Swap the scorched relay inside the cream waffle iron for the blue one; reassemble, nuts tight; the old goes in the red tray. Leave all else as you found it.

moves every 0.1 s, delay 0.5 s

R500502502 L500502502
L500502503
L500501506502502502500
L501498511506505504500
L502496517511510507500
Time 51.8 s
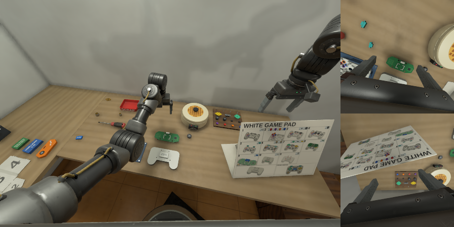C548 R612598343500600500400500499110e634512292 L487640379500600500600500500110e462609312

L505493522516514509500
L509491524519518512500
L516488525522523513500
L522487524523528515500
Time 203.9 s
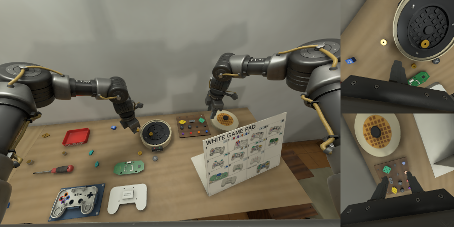C550 R557639367501600500506500400050e588542319 L450653348501600500566499425000e399554317

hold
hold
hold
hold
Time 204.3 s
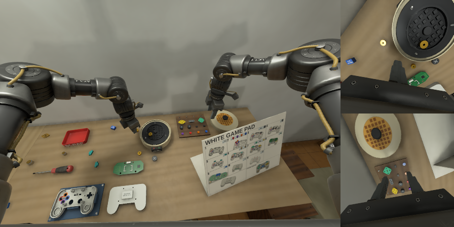C550 R557639367500600500506500400050e586542319 L449652348500600499566499425000e397554317

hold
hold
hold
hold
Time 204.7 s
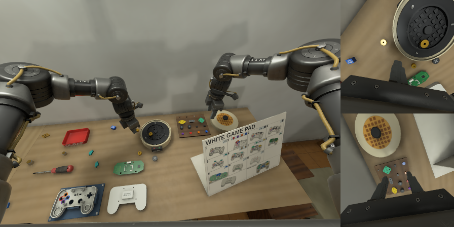C550 R557639367500600500506500400050e587542319 L449652348501600500566499425000e397554317

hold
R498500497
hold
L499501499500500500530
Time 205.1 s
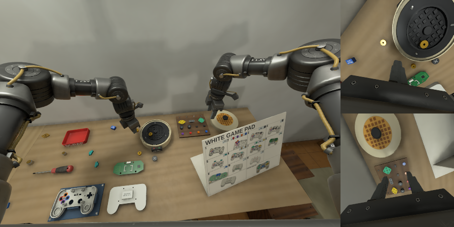C550 R557639367500600500506500400050e587542319 L449652348501600500566499425000e397554317

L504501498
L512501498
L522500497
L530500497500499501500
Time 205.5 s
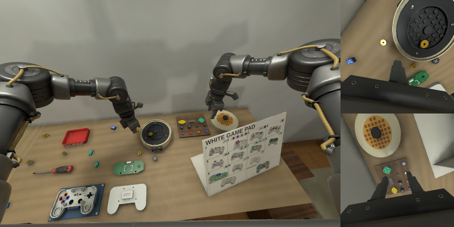C550 R557639367500600500506500400050e587542319 L449652348501600500566499425000e397554317

L534500497
L534500497
L528500497
L520500496
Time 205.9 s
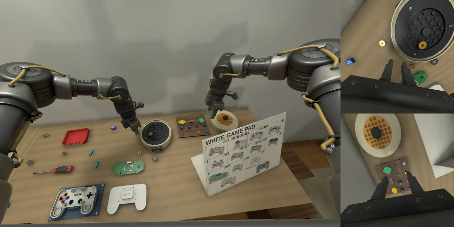C550 R557639367500600500506500400050e587542319 L452652348501600499566499425030e399554317

L510501497
hold
hold
L497501498501500500500
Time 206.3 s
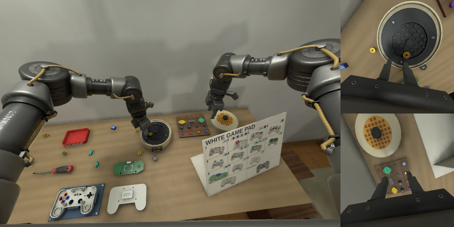C550 R557639367500600500506500400050e587542319 L465652348500600499567500425030e410555321

hold
hold
L499507498
L498513498e530507504
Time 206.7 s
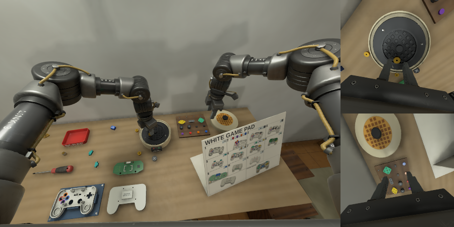C550 R556639367500600500506500400050e586542319 L471652347500600499567500425030e415556321

L498516498
L497514499500501500500
L497511498
L497507498500500500470
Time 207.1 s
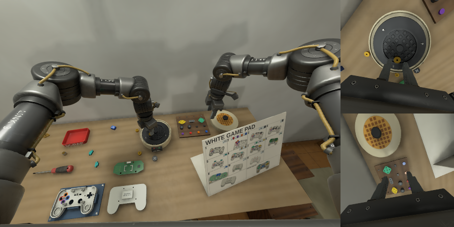C550 R557639367500600500506500400050e587542319 L471652347500600500567500425030e415556321

hold
L498501498500499501500
hold
hold
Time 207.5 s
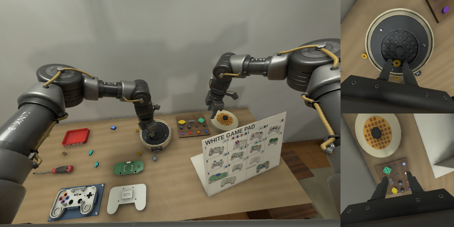C550 R556639367500600500506500400050e586542319 L471656347500600500566500425030e416558322

L498501498500500500500
hold
hold
hold
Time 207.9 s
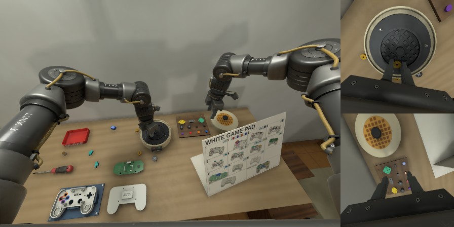C550 R557639367500600500506500400050e587542319 L471658347500600500567500425020e417559321

hold
hold
hold
L498501497
hold
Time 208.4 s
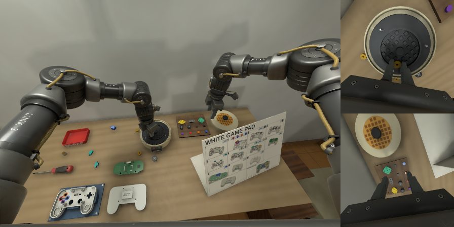C550 R557639367500600500506500400050e587542319 L471658347500600500567500426019e417559321

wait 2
L497497498
L496493498
L489488498
L479487498
L463491499
L449496500
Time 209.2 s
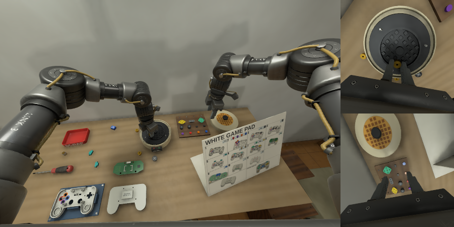C550 R557639367500600500506500400050e587542319 L471658347500600500567500426019e417559322

L437501501e478495495
L431502501e475495493
L429502501e475496490
L430501501e476498490
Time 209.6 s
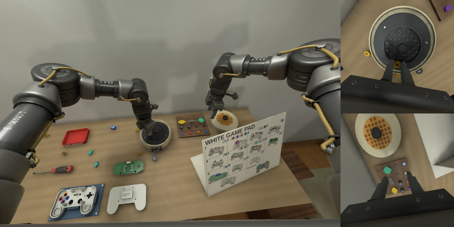C550 R556639367500600500506500400050e586542319 L467654347500600500567500426019e412556321

L431501501e480497490
L433502500e483498491
L438506500e490499494
L444511500
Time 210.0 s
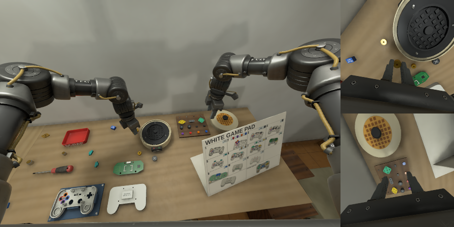C550 R556639367500600500506500400050e587542319 L446652348500600500567500426019e395554316

L455519501
L468526500
L481534499
L490535499
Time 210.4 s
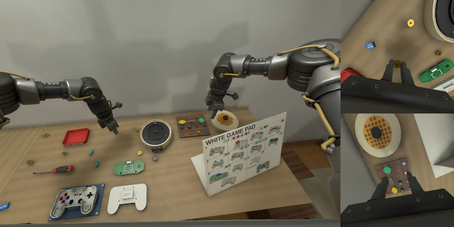C550 R557639367500600500506500400050e588542319 L419653349500600500567500426019e377553307

L497531499
L500523500
L500515499
L499509499
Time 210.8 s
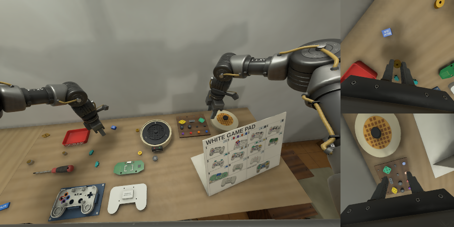C550 R557639367500600500506500400050e588542319 L401659350500600500567500426019e371556302

L499504498
L499502498500499500511
hold
L497502498500500499500
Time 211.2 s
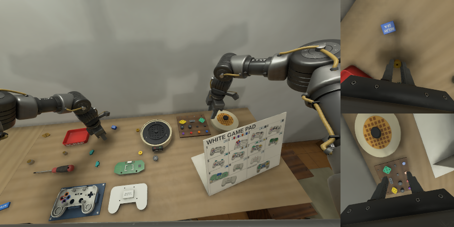C549 R558639368500600500506500400050e589542320 L400671350500600500567500426019e374564303

L497502498
hold
hold
hold
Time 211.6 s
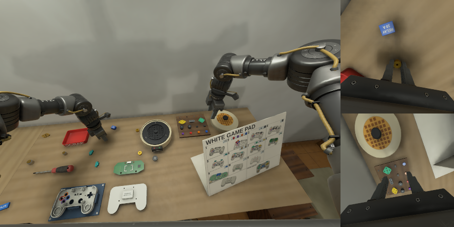C550 R558640368500600500506500400050e588542319 L399673350499600500567500426019e373566303

hold
hold
hold
hold
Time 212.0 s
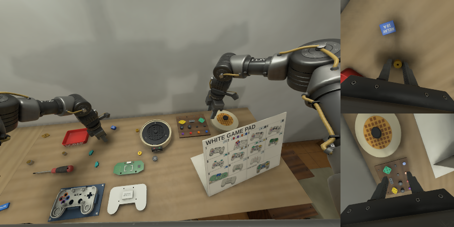C550 R557639367500600500506500400050e588542319 L398674350500600500567500426030e373566302

hold
L499497498
L499492498
L498486498e515488513
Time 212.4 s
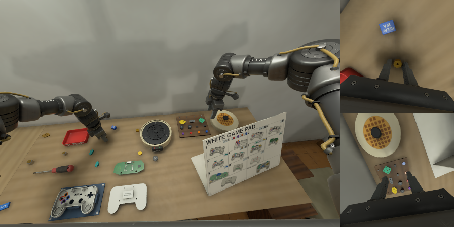C550 R558639368500600500506500400050e588542320 L399673350500600500567500426030e373566303

L499482498
L502473499
L508466499500501500504
L522466500
L537472500
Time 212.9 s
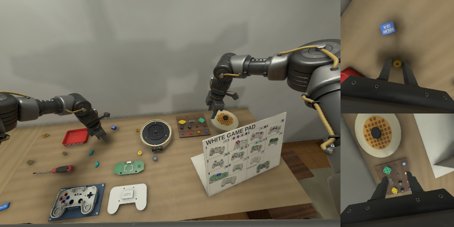C550 R557639367500600500506500400050e588542319 L399672350500600500567500426030e373565302

Re497509502 L553484501e546491532
L562493502e556497537
L567499502e563501537
L569499502
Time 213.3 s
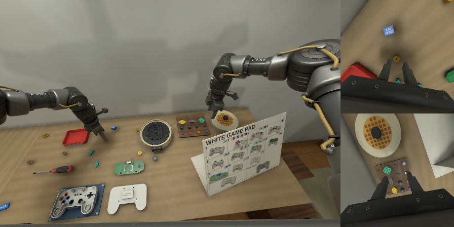C550 R557639367500600500506500400050e588542319 L400662350500600500567500426031e371557301

L568500501
L567500501500500500500
L565500500
L562499499e579503520
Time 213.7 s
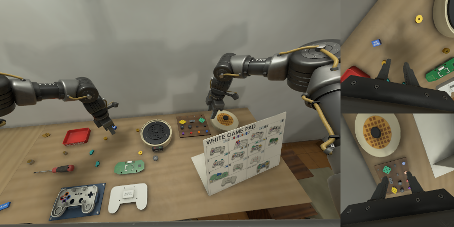C549 R558639368500600500506500400050e589542320 L420653351500600500567500425034e381553309

L555499498
L547499499
L536501498
L525501498
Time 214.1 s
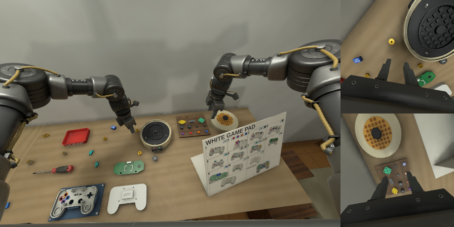C550 R557640367500600500506500400050e587542319 L446653352499600500567500425034e397555317

L512502499
hold
L497502498
hold
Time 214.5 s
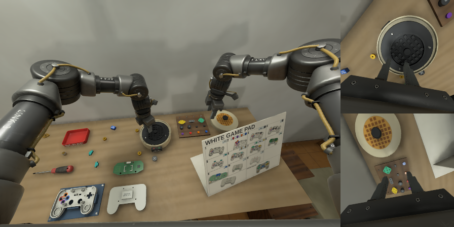C550 R556639367500600500506500400050e587542319 L470652352500600500567500426034e417555322

hold
L497508497
L497516497
L496521497
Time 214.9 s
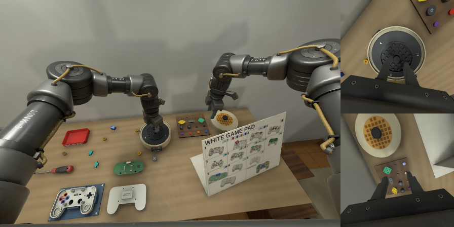C550 R556639367500600500506500400050e586542319 L477652353500600500567500426034e423556322

L496519497500501500500
L497513497
L497507497500501500466
L497503497500500501500
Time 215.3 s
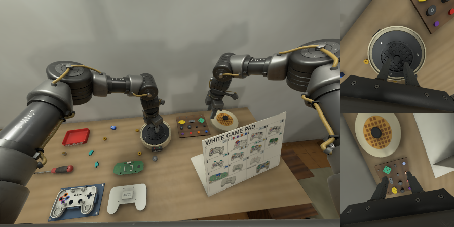C550 R557639367500600500506500400050e587542319 L477653353500600500567500425034e424557322

L497502497500499501500
hold
hold
hold
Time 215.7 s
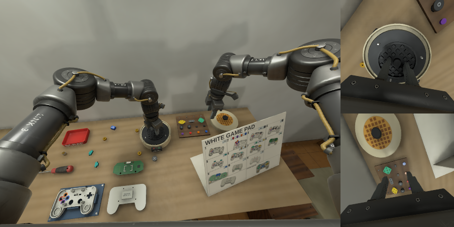C550 R556639367500600500506500400050e586542319 L477659352500600500566500425034e424561322

hold
L498496497
L498490497
L498483497
